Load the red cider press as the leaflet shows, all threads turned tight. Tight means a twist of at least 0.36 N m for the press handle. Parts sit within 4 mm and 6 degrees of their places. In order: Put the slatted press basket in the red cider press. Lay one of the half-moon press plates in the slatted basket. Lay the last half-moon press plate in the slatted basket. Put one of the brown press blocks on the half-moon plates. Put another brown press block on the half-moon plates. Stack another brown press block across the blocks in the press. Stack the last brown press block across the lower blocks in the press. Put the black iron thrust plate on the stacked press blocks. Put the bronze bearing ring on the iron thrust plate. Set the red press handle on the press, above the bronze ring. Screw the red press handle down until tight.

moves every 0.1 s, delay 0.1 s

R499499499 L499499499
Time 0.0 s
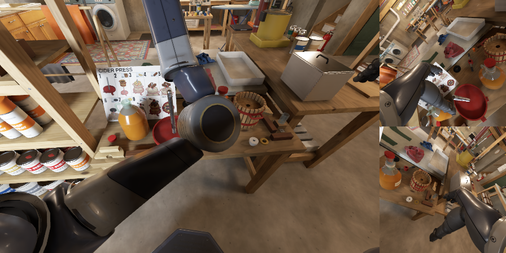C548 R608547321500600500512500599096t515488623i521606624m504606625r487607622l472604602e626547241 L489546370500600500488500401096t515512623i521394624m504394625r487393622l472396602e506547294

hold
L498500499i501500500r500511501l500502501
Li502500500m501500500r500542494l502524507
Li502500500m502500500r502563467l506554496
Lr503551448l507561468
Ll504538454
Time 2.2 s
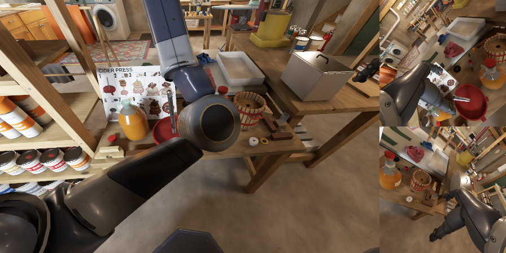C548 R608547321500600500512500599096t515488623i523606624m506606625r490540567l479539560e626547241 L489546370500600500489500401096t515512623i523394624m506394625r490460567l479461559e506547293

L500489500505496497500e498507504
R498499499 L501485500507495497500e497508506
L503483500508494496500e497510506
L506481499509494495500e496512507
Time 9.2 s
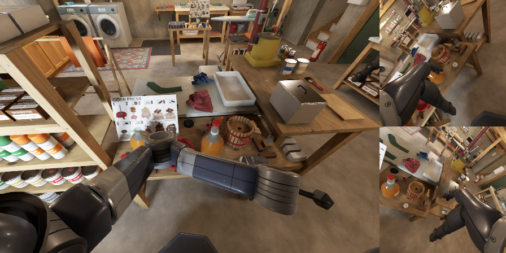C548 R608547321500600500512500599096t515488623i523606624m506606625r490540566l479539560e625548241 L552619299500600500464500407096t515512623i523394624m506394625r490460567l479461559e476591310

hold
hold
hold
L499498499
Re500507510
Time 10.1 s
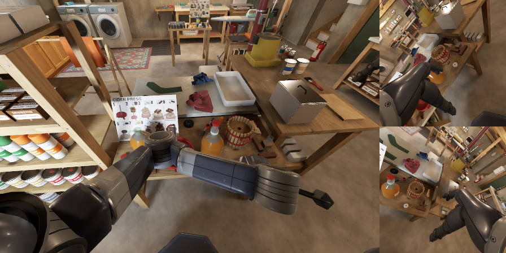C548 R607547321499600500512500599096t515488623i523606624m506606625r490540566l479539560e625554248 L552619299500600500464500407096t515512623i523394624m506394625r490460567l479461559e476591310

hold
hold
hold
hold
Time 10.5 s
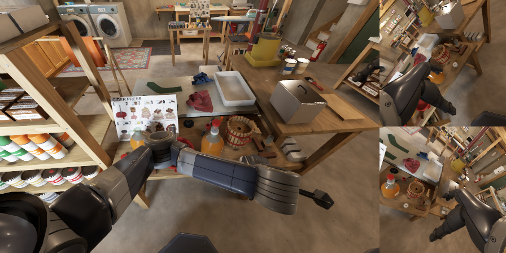C548 R607547320500600500512500599096t515488623i523606624m506606625r490540566l479539560e625556251 L552618299500600500464500407096t515512623i523394624m506394625r490460567l479461559e477591310

hold
B503497503
B507490508
B513482515
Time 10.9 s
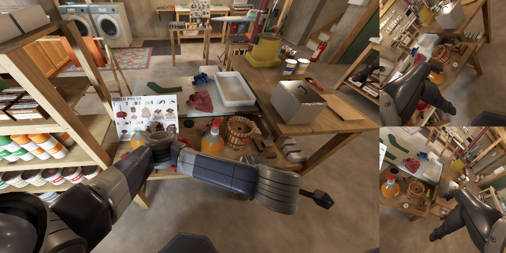C548 R608546321500600500512500599096t515488623i523606624m506606625r490540566l479539560e626556252 L552618299501600500464500407096t515512623i523394624m506394625r490460567l479461559e478591311

B519475521
B525469526
B530463531
B534458536
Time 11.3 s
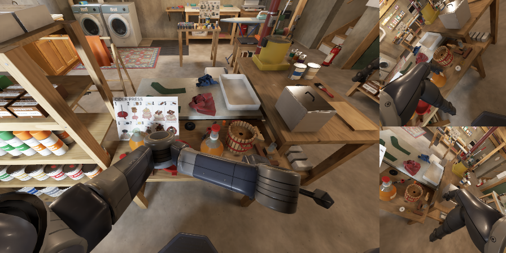C548 R608546321500600500512500599096t515488623i523606624m506606625r490540566l479539560e623556249 L552618299500600500464500407096t515512623i523394624m506394625r490460567l479461559e476591310

B537454539
B539451542
B541449544
B543448545
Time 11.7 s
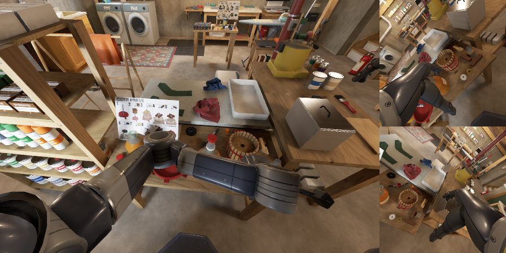C548 R608547321500600500512500599096t515488623i523606624m506606625r490540566l479539560e625556252 L552618299500600500464500407096t515512623i523394624m506394625r490460567l479461559e477591310

B543448545
B542448545
B541450544
B538453541
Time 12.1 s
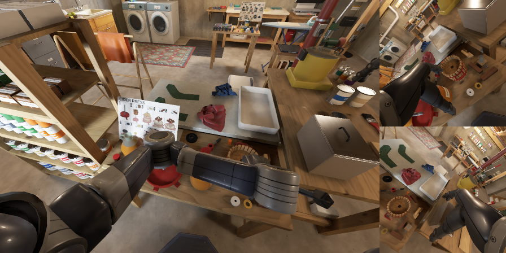C548 R607547321500600500512500599096t515488623i523606624m506606625r490540566l479539560e624555251 L551618299500600500465500407096t515512623i523394624m506394625r490460567l479461559e476591310

B535457537
B531461533
B527466529
B521472523
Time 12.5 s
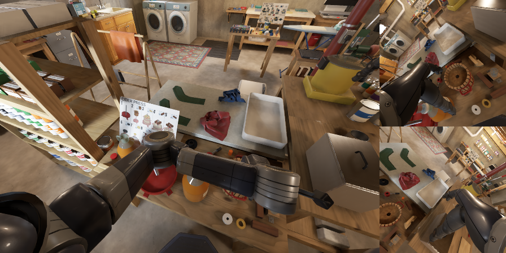C548 R607547320500600500512500599096t515488623i523606624m506606625r490540566l479539560e624555251 L551618298500600500465500406096t515512623i523394624m506394625r490460567l479461559e475591310

B516479517
R497498497 B510487511
B504494506
hold
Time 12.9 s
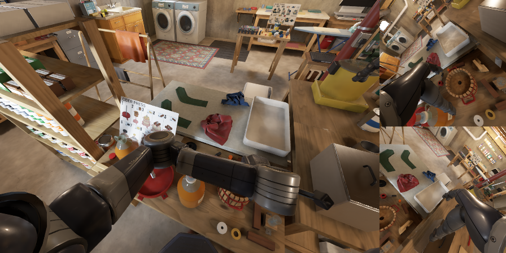C548 R607547320500600500512500599096t515488623i523606624m506606625r490540566l479539560e624555250 L551618298500600500464500407096t515512623i523394624m506394625r490460567l479461559e475591309

hold
hold
hold
hold
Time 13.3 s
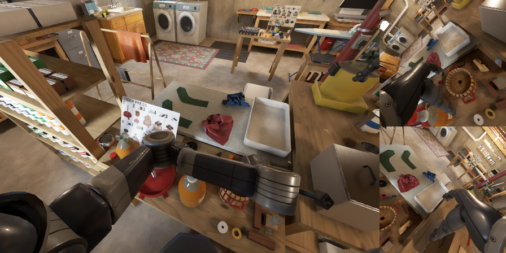C548 R608546321500600500512500599096t515488623i523606624m506606625r490540566l479539560e625556252 L552618299500600500464500407096t515512623i523394624m506394625r490460567l479461559e477591310

hold
hold
L497499498
hold
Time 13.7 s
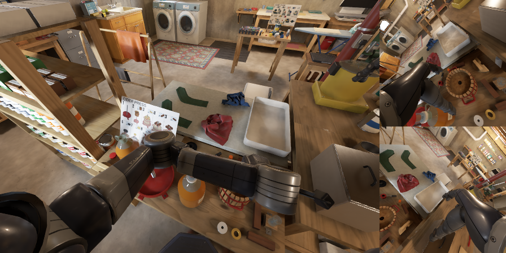C548 R607547321500600500512500599096t515488623i523606624m506606625r490540566l479539560e625556251 L552618298500600500464500407096t515512623i523394624m506394625r490460567l479461559e476591310

R498500499t500502501i500496501m500498500 L499500499t500498501i501504501m500502500
R496507500500495500500t500510501i500486501m500489500e501505497 L499511499t500490501i501514501m500511500
R493515501500488500500t500511501i501486501m500488500e502508492 L499525499t500489501i500514501m500512500
R489525502500480500500t500514501i501489500m500488500e504512485 L499540500t500486501i500511500m500512500
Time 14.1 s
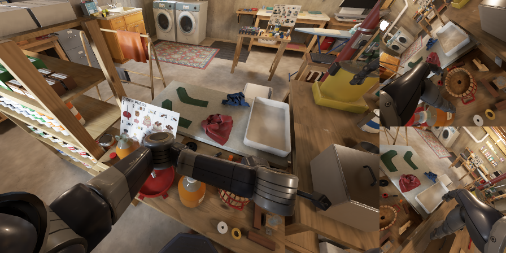C548 R607549321500600500506500600089t515494624i523596626m506600625r490540566l479539560e625556251 L552622298500600500464500407089t515506624i524404626m506400625r490460567l479461559e476592310

R486533503500474500500t500512500i500489500m500488500e504513481 L498551500t500488500i500511500m500512500
R484537503500471500500t500512500i500489500m500488500e501521489 L498556499t500488500i500511500m500512500
R484537503501471500500t500512500i500489500m500488500e498530503 L498554499t500488500i500511500m500512500
R483537505501471500500t500511500i500489500m500488500e496531509 L498543499t500489500i500512500m500512500
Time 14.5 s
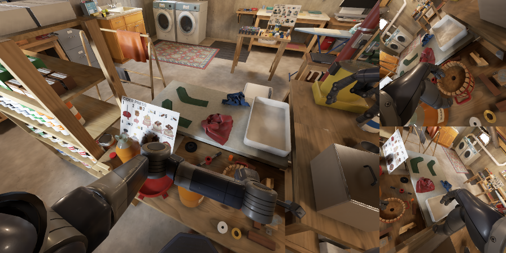C548 R601563323500600499467501594059t515509624i524582626m506585625r490540566l479539560e626562245 L552644299500600500464500407059t515491624i524418626m506416625r490460567l479461559e471601307

R483539505500470500500t500510500i500495500m500489500e494529512 L498530499t500490500i500505500m500511500
R484538504500470500500t500507500i500495500m500495500e493527513 L499516499t500493500i500505500m500505500
R484537503500471500500t500502500m500497500e492524513 Lt500498500m500503500
R484537503500471500500e491522515
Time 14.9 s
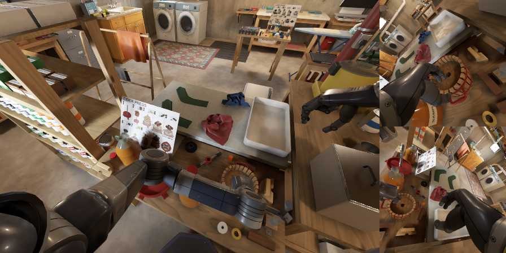C548 R593583325500600500426500567038t515520625i524573626m506573625r490540566l479539560e623578251 L551656298500600500464500407038t515480625i524427626m506427625r490460567l479461559e469606304

R483537503500470500500t500506499i500495499m500495499r500500499l500500499e491518516 Lt500494499i500504499m500505499r500499498
R483538504500470500500t500502500i500499500m500499500e491515516 Lt500498500i500501500m500501500r500500499
R484538504500471500500r500501500e494505514 L499499500i500499500
R484538504501471500500i500502500r500500501e495500515 Li500498500
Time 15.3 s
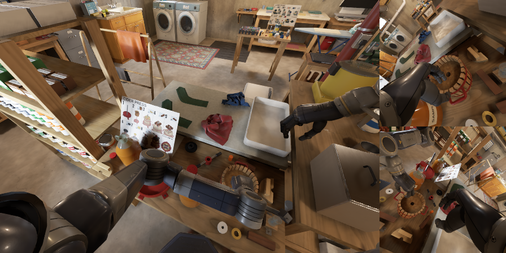C548 R587598327500600499405500533033t515523624i524570625m506571625r490540566l479539559e620584256 L551656298500600500464500407033t515477624i524430625m506430625r490460566l479461559e469606304

R484537504501470500500l500500501e493501518
R484537504500470500500e492498521
R484537504500471500500e490499523
R484537504501471500500e489498525
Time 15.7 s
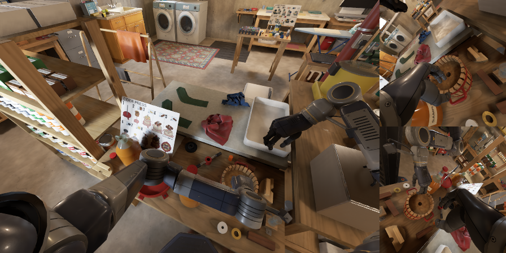C548 R581615329500600499401500488035t515522625i524572625m506572625r490540567l479539560e617584263 L551656299500600500464500407035t515478625i524428625m506429625r490460566l479461559e469606304

R483538504501470500500e488496526
R484537504501470500500e484498528
R484537504501471500500e479504529
R484537504500471500500e475506530
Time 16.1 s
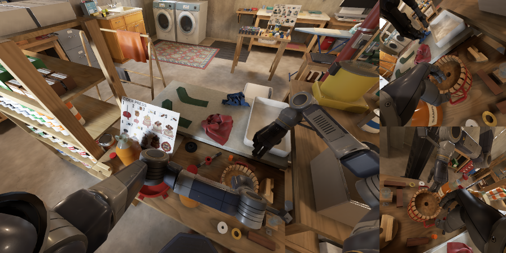C548 R574632331500600500416499446035t515522625i524572625m506572625r490540567l479539560e612583274 L551656298500600500465500407035t515478625i524428625m506429625r490460566l479461559e469606303

R484537504500470500500e473506529
R484536503501471500500e473505526
R485534503501473500500
R488527502501479500500
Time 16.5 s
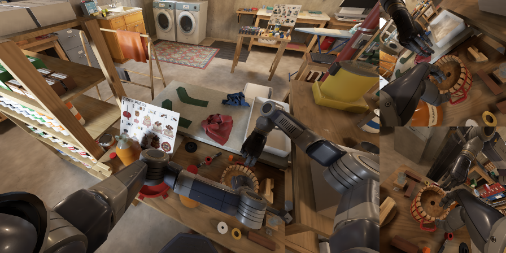C548 R567651334499600500452499412035t515522625i524572625m506572625r490540567l479539560e598587288 L552656298500600500465500407035t515478625i524428625m506429625r490460566l479461559e469606303

R491517501500486499500
R496508500500492499500
R498502499
hold
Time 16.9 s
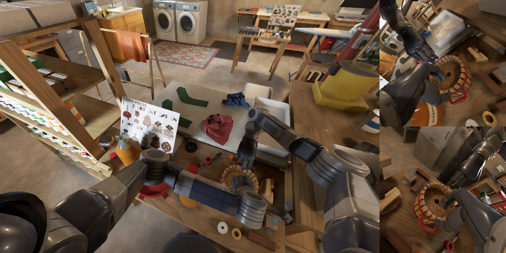C548 R565656334500600499465499406035t515522625i524572625m506572625r490540567l479539560e593588292 L552656298500600500464500407035t515478625i524428625m506429625r490460566l479461559e469606303

hold
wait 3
R498498498
hold
hold
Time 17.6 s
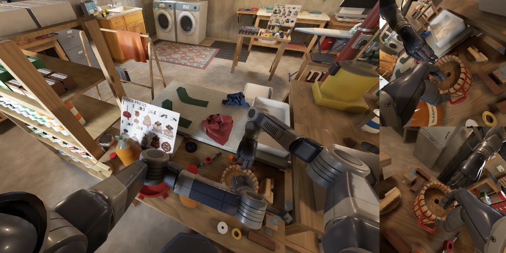C548 R565656334500600499464500407035t515522625i524572625m506572625r490540567l479539560e593588291 L552656298500600500464500407035t515478625i524428625m506429625r490460566l479461559e469606303

hold
R499509500t500502500m500499500r500500499 L498509499t500498500m500501500
R499518501501500500500t500507499i500498500m500497499l500500499 L498518500t500493499i500502500m500503499
R499521501t500502500m500498500 L498521500t500498500i500503500m500502500
